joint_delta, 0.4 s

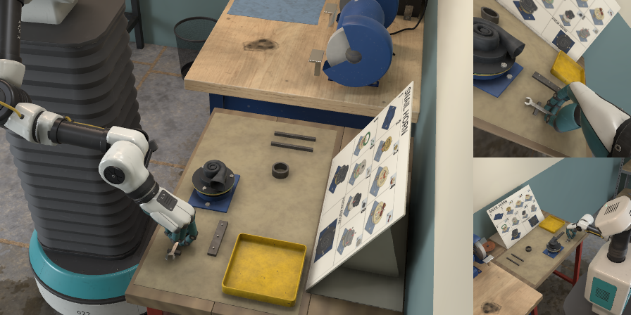R joints 1 48 84 46 -50 4, 446 -540 16, 1 0 -100, 99 -14 1, 3, tips 16 36 124, 25 54 126, 6 55 125, -10 43 56, -22 42 51. Torso joints 415. Base. Camera 723 -1398 1010, -13 75 -65, 99 17 0

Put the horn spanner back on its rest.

R500501500501500500508t500495500i500504500m500504500r500499500l501499500 B500500500
